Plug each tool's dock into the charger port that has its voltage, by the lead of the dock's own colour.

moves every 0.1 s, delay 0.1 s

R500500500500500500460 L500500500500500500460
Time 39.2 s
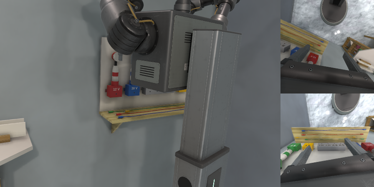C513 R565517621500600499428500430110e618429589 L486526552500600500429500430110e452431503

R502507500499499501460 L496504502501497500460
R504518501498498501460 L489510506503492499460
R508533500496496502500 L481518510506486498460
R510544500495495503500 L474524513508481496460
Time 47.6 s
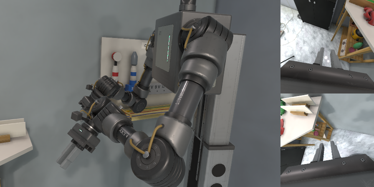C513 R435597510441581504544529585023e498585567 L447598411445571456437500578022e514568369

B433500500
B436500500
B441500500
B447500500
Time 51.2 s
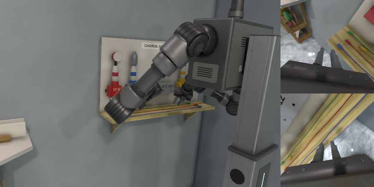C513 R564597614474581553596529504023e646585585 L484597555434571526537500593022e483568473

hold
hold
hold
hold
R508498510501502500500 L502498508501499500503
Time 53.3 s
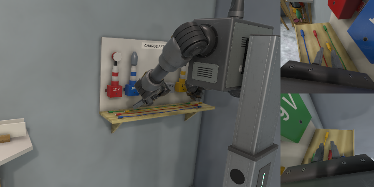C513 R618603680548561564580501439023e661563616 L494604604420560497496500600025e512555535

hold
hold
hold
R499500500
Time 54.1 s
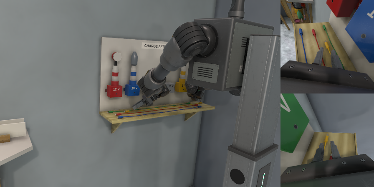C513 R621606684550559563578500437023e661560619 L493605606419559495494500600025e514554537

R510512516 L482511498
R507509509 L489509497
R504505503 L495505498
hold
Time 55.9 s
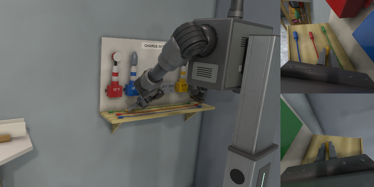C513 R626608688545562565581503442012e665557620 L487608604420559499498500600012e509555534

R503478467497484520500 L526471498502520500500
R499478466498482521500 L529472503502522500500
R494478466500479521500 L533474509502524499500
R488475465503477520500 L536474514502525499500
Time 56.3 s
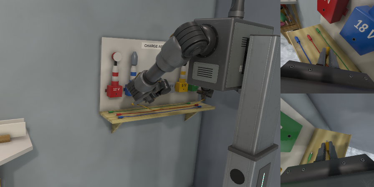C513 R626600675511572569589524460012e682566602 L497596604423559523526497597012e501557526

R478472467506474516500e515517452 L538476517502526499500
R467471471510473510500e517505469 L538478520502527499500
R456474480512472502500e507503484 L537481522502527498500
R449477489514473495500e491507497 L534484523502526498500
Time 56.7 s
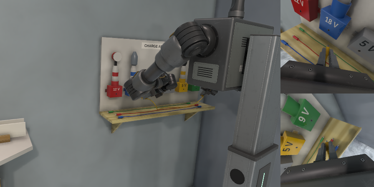C513 R617589663474564572590542495012e689574583 L512587610437560550558494581012e498556525

R449483499513476490500e479506511 L529488522502523498500
R453488505511479488500e477501524 L523492520502520499500
R461493510508481489500e481494531 L517493519502516499500
R469497511505483491500e486490533 L513496518501512499500
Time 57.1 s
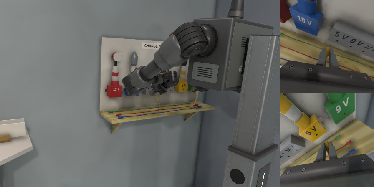C513 R598583663459557571591528531012e683575586 L523582619456559568580491560011e495552527

R479500511502486494500e492489527 L507498517501507499500
R486501510501489497500e496490520 L501499515e500493506
R493500507 L497499510
hold
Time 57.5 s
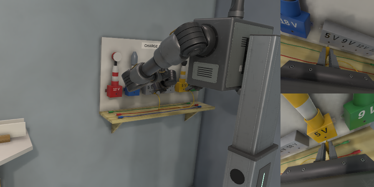C513 R590583667451558565586520547012e679571597 L525582625462559572584490553011e494547530

hold
hold
hold
R498500503500498500500 L498500503
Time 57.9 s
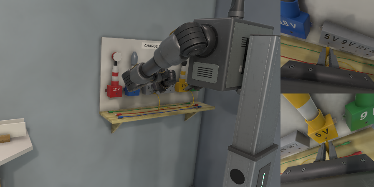C513 R589582667450558565586520548012e679571598 L525582626462558572584489553011e494547530

R496500506500497501500 L496500506
R495500508 L495500508
R495500507500499500500 L495500508
R495499507 L495499507
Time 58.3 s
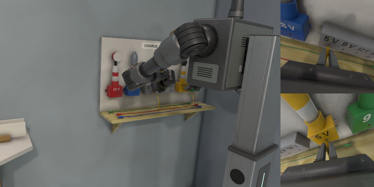C513 R588583670448558563584521550012e678570599 L524582628462559572584490553011e494546531

R495499506 L496500507
R495500508 L495499508
R494500509 L494499509
R493500510 L494500510
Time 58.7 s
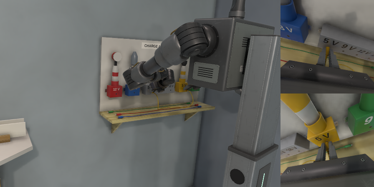C513 R587583671449558563584520550012e677570601 L523582630462559571584490553011e495545532

R492500511 L494500510
R492500511 L493500511
R492500512 L492499513
hold
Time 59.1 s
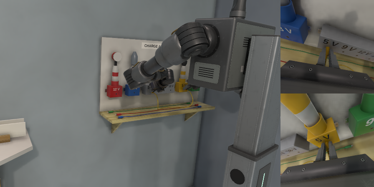C513 R587583672449559562584520550012e675569602 L522582630462560571584490553011e495545533

R492500512
hold
hold
R495500508 L495500509
R497500504 L497500505
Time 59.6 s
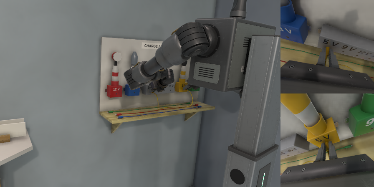C513 R587583672449559562584520550012e675569603 L523582630463560571584491553011e495545533

R499500501 L499500501
R501500499 L501500499
R500500498 L501500498
hold
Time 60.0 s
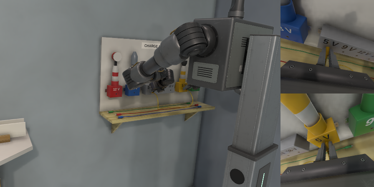C513 R587583672448558563584520550012e677569602 L523582630462559572584489553011e494545532

R501500498 L501500499
hold
hold
R500499499
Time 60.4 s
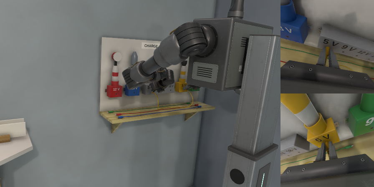C513 R587583672448558563584521550012e677570601 L523582630462558572584489553011e494544533

hold
hold
hold
hold
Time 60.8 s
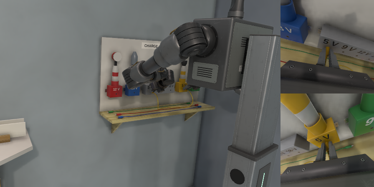C513 R587583672448558563584521550012e677570601 L523582630462558572584490553011e494544533

hold
hold
hold
R501499499500500500514 L502500498500501500515
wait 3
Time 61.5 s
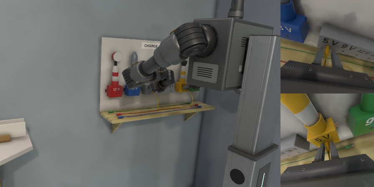C513 R587582672448558563584521550024e677570601 L523582630462558572584490552026e494544533

R501498499 L500498499
R504492494 L501492495
R509485488502501499500 L500485488
R511484483507503494500 L496483477
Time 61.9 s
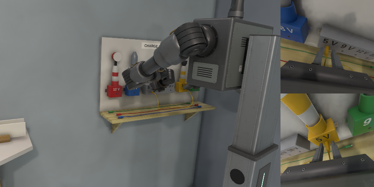C513 R588581670448558563584520550026e678569601 L523580629463558572585490552026e494545532

R512489480511505490500 L491486468500498500500
R513502476508506490500 L485495466500492499500
R515512474503506494500e501527451 L483503470499487499500
R518519476498508497500e493531441 L481509472499483498500
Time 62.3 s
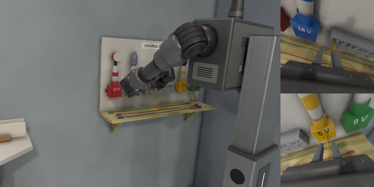C513 R593578662459556572589506546026e681571596 L519576617459559570581489557026e492553524

R521525481491514500500e487526452 L476517466498479498500
R519526487485518502500e482517473 L471523461497477497500
R511521493486517502500e507491519 L472523465496479497500
R508516498491515501500e526468549 L477519474497484497500
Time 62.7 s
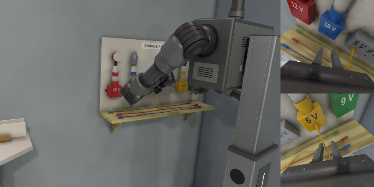C513 R600588654472565570595511528026e676581578 L510583603444562554562488578026e494560517

R511515501494514499500e528463554 L482517480497487498500
R511515501494515499500e508477535 L484517481496488498500
R507516499494518498500e493484532 L479520476495485497500
R507517499495524496500e483486533 L471524470494481496500
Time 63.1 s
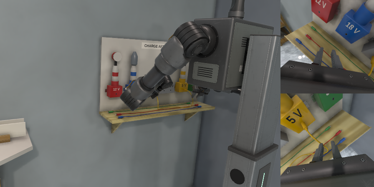C513 R604593655486571569599512507026e684570595 L502590595437567540546491588026e495565511

R508517503498526494500e476490530 L469526471493480495500
R508516505499524494500e472496521 L473523476494481496500
R507514506500520495500e474500515 L479518481495484497500
R505511505501517495500e477501510 L482514484496487497500
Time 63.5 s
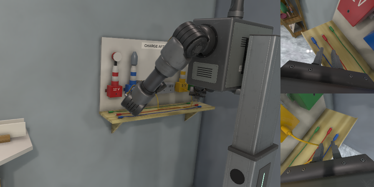C513 R607600656514573567597505475026e677565607 L491599585434573517521496598026e497569506

R504508505501513496500 L484511487497490498500
R502506505501510497500 L487508490498492499500
R501505504501506498500 L492505494
hold
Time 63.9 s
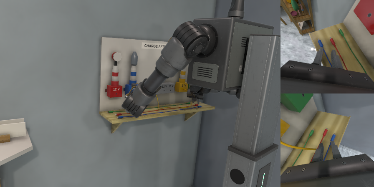C513 R608603658529571564591500458026e669565610 L485603580434575505508500600026e498570504

L500500500500500500500
hold
R500499499
hold
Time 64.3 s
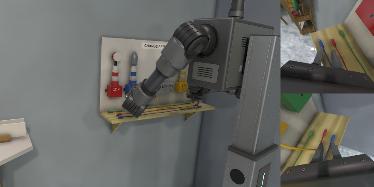C513 R608604658530571564591500458026e668565611 L485603580434575505508500600026e498570504

R502501501 L497502498
R507504504 L489507493500499500500
R511507506 L483512489
R512508507499500500500 L481514488
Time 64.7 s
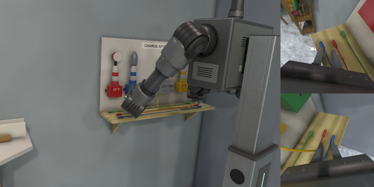C513 R610604659530571564591500458026e669565611 L482605578434575505507500600026e497571503

R512509508 L485512491
R514512509 L490508497
R514513509 L495505501
R510512506 L498505503
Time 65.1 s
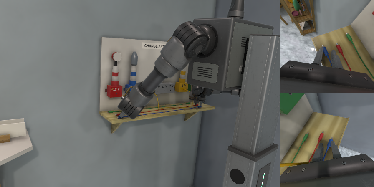C513 R615609662530571564591500458026e673564610 L477610576434575504507500600026e494570499

R505508503 L500505501
R501505501 L500505500
L499505501500500499500
hold
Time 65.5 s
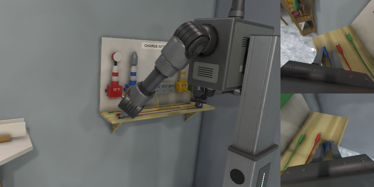C513 R617611663530571564591500458026e675564609 L477610576434575504506500600027e494570499

R499500500500500500475 L499503501500500499473
hold
hold
hold
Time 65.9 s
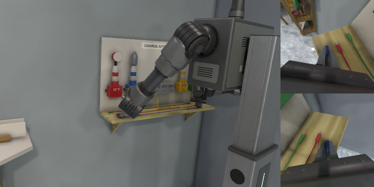C513 R617611663530571564591500458012e675564610 L477610576434575504506500600012e494570499

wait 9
L497504500500500500510
hold
L497503500
L496503500
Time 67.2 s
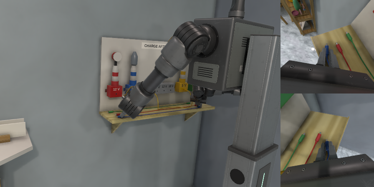C513 R617611663530571564591500458012e675564609 L477610576434575504506500600016e494570499

L498500500
L499500499
hold
L500500500500500500479
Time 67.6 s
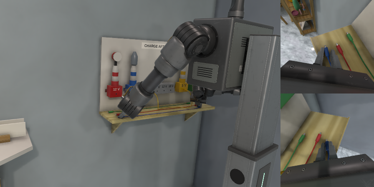C513 R617611663530571564591500458012e675564610 L476611576434575504506500600021e494570499

hold
hold
hold
hold
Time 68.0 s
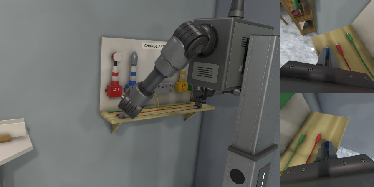C513 R617611663530571564591500458012e675564610 L476611576434575504506500600011e494570499

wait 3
R499491495500497499500 L502491500500503500500
R498481489500493499500 L506482501500507500500
R494471480500486498500 L511476504500513500500
R489468471500481497500 L515474508500518500500
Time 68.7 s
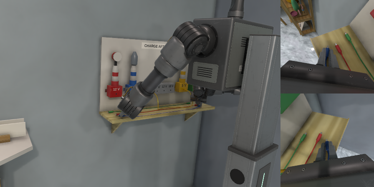C513 R616608662528571565592499461012e676563609 L477608576435576507510500599011e494571498

R478465466501475497500 L520473515500523500500
R468466465501472496500 L523473522500527500500
R457467469500470496500e490503503 L525473528500528500500
R448470475500470496500e478510501 L525474532500528500500
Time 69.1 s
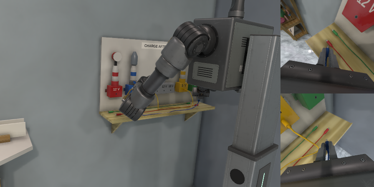C513 R608595649509570571600495492012e681562609 L484597581440576525539500592011e496572497

R440474483500469496500 L526474535501528500500
R436478491501470496500 L524476536501528500500
R439484500501473496500 L520480534500525500500
R445489508501477497500 L516485532500522500500
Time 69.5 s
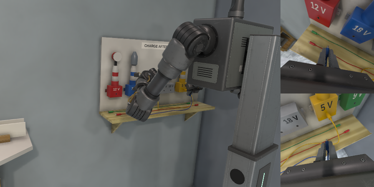C513 R586585642484570569594490532012e669567608 L494587594454576546570500571011e504575502

R455496513500484498500 L511489529500517500500
R465499516500490499500 L506492526501512500500
R476501516 L500495521501506500500
R484501515 L497498516
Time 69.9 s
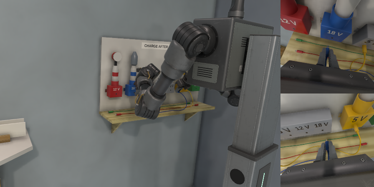C513 R567582646470571564583487554012e654575602 L499583606466576556586500552011e512575510

R492501509 L496499509
hold
L500499500500500500500
hold
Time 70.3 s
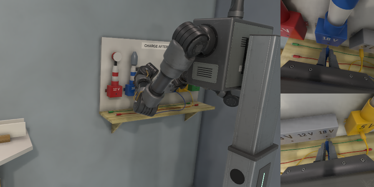C513 R563582650469571564583487555012e649575602 L498582611467575557587500550011e510573512

hold
hold
R499500504 L498501503
R497500507 L497501506
